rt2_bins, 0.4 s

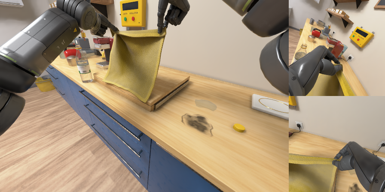R 686 -101 296, 40 17 -90, 60 -79 12, 0, tips 17 39 125, 16 55 126, 6 45 63, -10 43 56, -22 42 51. L 834 100 294, 70 -63 -34, -70 -71 -12, 0, tips 16 -37 125, 17 -52 126, 6 -45 63, -10 -43 56, -22 -42 51. Head -4 16. Camera 232 -6 296, 85 -7 -53, -7 -100 2

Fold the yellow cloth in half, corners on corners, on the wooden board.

0 148 108 98 127 130 126 255 128 128 128 128 128 128 128 128 128 128 128 128 128 128 128 145 111 98 126 127 129 255 128 128 128 128 128 128 128 128 128 128 128 128 128 128 128 128 128
